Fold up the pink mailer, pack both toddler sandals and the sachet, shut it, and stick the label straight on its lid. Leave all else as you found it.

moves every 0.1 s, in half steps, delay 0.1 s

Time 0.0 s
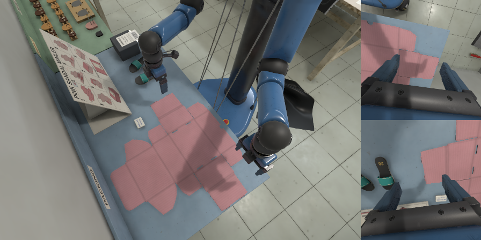C564 R473683388500600500554500416094e511638457 L557677301500600500554500416094e579642373

hold
B500503500
B500510500
B500520500
B500530500
B500539500
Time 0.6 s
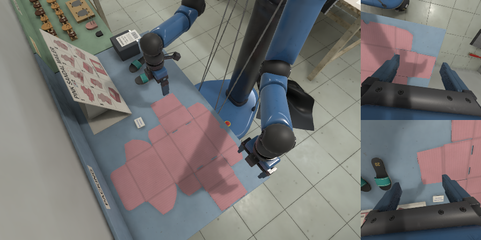C564 R478683381500600500554500416094e515638451 L562676293500600500554500416094e583642367

B500545500
B500549499
B500551499
B500550499
B500548500
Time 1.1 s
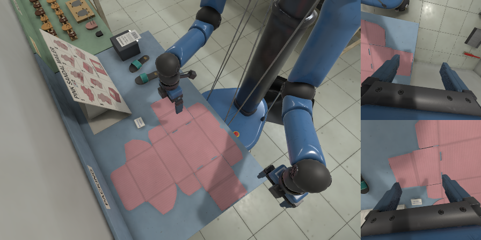C564 R492683359500600500554500416094e529638429 L575677271500600500554500416094e598642344

B500544500
B500539500
B500532500
B500523500
B500513500
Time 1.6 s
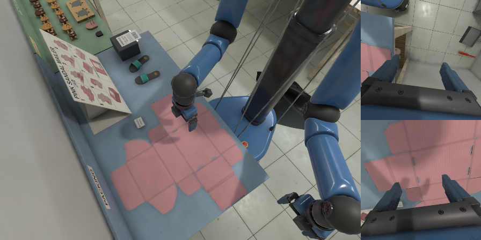C564 R503683342500600501554501416094e540638412 L586677254500600501554501416094e608642328

B498504500
B492504500
B481508500
B471515500
B463520500
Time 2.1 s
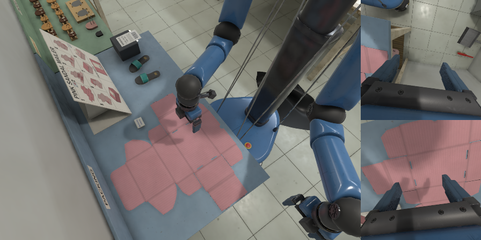C564 R512684344501600500554500416094e548638412 L595677256501600500554500416094e617642328

B458523500
B456523500
B459521500
B464518500
B472514500
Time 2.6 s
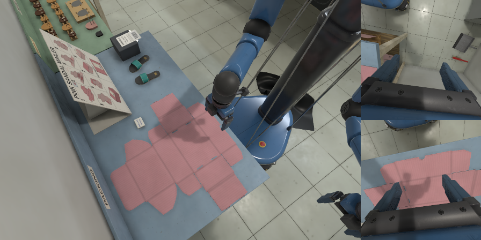C564 R539683346500600500554500416094e574638414 L622677258500600500554500416094e642642330

B481510500
B491505500
hold
hold
hold
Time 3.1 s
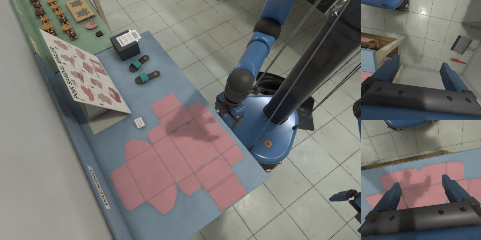C564 R542683346500600500554500416094e580638415 L626677258500600500554500416094e648642331

hold
hold
hold
hold
hold
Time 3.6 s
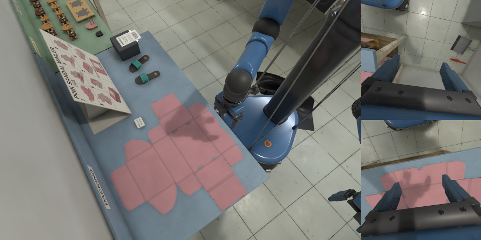C564 R542683346500600500554500416094e580638415 L626677258500600500554500416094e648642331

hold
R455496508491524504460 L442498505491476504460
R411490514483550508460 L387496509484450510460
R393486518479560509460 L363494511483442514460
R393486518477558509500 L361494511484442518500
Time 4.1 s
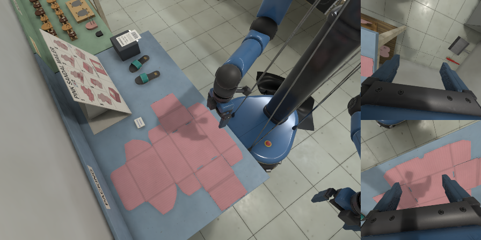C564 R527681348494599491527493404094e576638417 L606676260496599490576497435084e644642333

R395488518477558509500 L361496511487442523460
R397488517477558507460 L363496509490442527460
R397486517477556507460 L364494508493442530460
R395484518477556507460 L363492511495444534460
R393486518475556508460 L361494513500444537463
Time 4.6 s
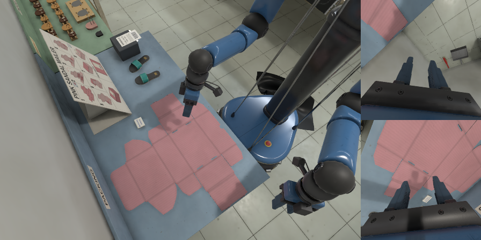C564 R498678353478595477475472407040e568637421 L569675263481595476597515483023e633640333

R394486520475556508460 L359494513503446540500
R396486520473556506500 L359492513507448541500
R396484520471554507500 L361492513512448544500
R396486520471554507500 L361492513516450545500
R402486518473550506500 L370492513518456543500
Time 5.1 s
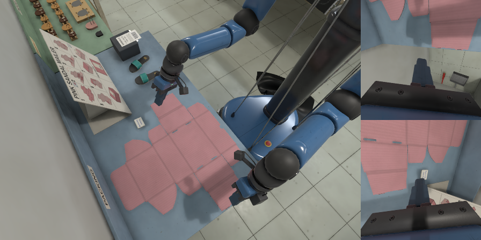C564 R469674359459586470436449442000e559633422 L531674267460587470581549533000e619634331

R439490512482530504500 L418492508512474528500
L472496502
R502498500 L500498498501498504500
hold
hold
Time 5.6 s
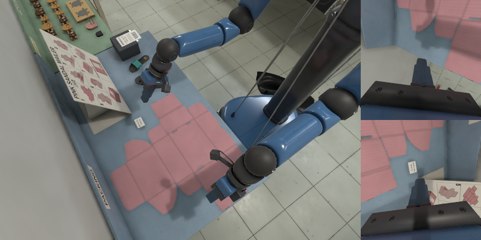C564 R461673361453583469430444455000e556632422 L521673269453583470569556545000e615632330

hold
hold
hold
R502500500
R502500500
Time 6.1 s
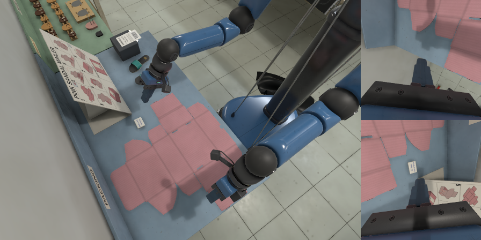C564 R461673361453583469430444455000e556632422 L521673268453583470569556545000e615632330

hold
hold
hold
R500504500 L500504502
R500514500e500516498 L500514502e500516500
R500530500e500534498 L500530500e500534500
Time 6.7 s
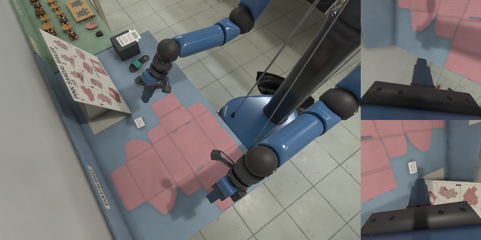C564 R461675361453583469430444455000e556633422 L521675269453583470569556545000e615633330

R500544500e500544500 L500544500e500542500
R500552500e502542500 L500552500e500542500
R500550500e502540500 L500550500e500540500
R500540500e500540500 L500540500e500540500
R500536500e500540498 L500536500e500540500
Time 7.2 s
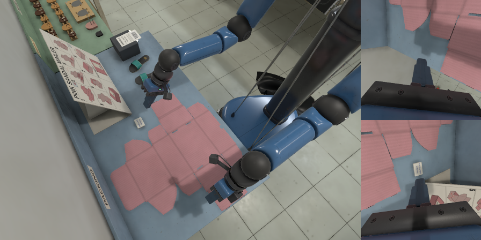C564 R461687361453583469430444455000e556644422 L521687269453583470570556545000e615645330

R502538500e500542500 L500538500e500540500
R502538500e502542500 L500538500e500540500
R500530500e500540500 L500530500e500540500
R500514500e500528498 L500514500e500528500
hold
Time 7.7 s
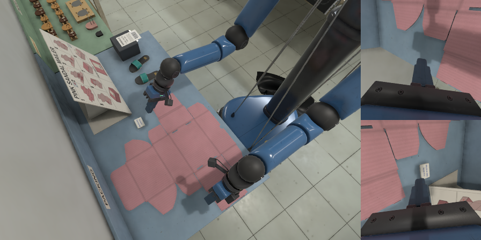C564 R461696361453583469430444455000e556655422 L521696269453583470569556545000e615655330

hold
R500500502 L502500502
hold
R500504500 L500504500
R504536501 L504536501
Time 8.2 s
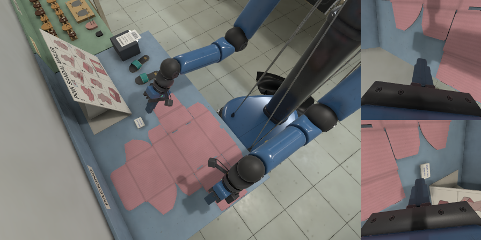C564 R461696361453583469430444455000e556655422 L521696269453583470569556545000e615655330

R512574506502502500500 L511576504
R512574508 L513576505
R509548504 L509546504
R512520508 L512520508
R520506514 L520506514
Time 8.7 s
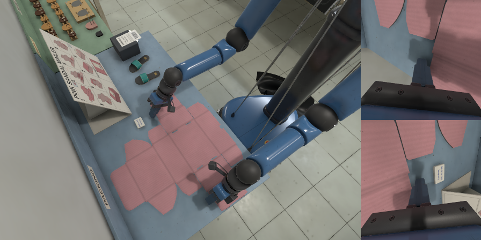C564 R464710362453583470430444455000e559657423 L523710270453583469569556545000e618657332

R541506528 L541506528
R563506541 L563506543502500498500
R573506549 L575506549
R570506548 L570506548
R563506541 L563506541
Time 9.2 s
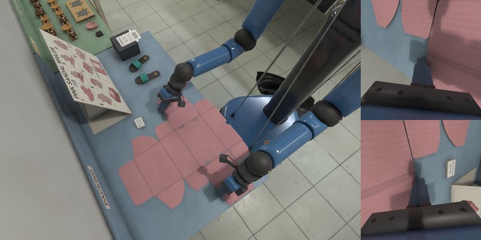C564 R479710372452582470430443456000e574665433 L538710279452582469569557545000e632665342

R553504535 L553504535
R532490522 L532490522
R510474508502500498540 L510472510500502498538
R498468502495514477540 L507466531501520514500
R501476506486532448540 L518472570504544534500
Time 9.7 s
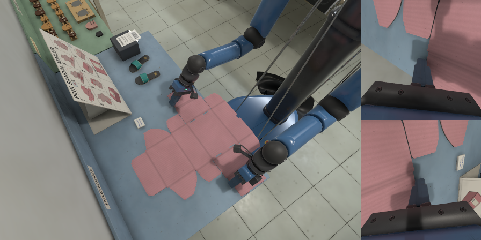C564 R486706377457585470425448460000e578667436 L546705287448581473570559541002e642668348

R504480507483540434540 L528472594504556544500
R506480507484542430540 L531470600504558546500
R504478507484542430540 L533472601502552547500
R503476505482542430530 L535478601498542548500
R503474505482544430500 L540486606496528546500
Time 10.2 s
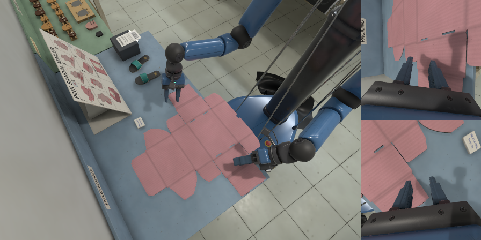C564 R487700378504592462400504501062e557658431 L555699313415551509552584512038e662669364

R503472503483544432500 L545490607496516544500
R503472503483542432500 L549494610493506543500
R501470504483542432500 L551498609493500543500
R498472502484538440500 L546504596494498538500
R498476500486532448500 L538510577494496530500
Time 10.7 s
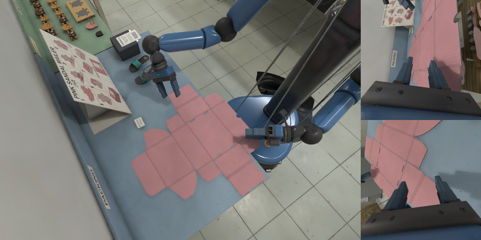C564 R487692379537570439429564531063e543650435 L568698341402516512517598505038e685662380

R498478498487530452500 L533514566496496526500
R496478499488528456500 L528532549496494519500
R496480501491526459500 L517550531494492512500
R494480501491526459500 L511558520494490508500
R496486501491520469500 L507546513495492505500
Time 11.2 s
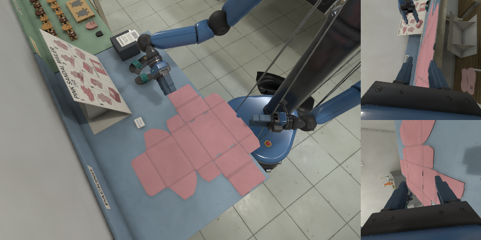C564 R486686379543545421471589535063e538647438 L575708353400501505501600501038e694660371

hold
R500500500500502498500 L500502500
hold
hold
hold
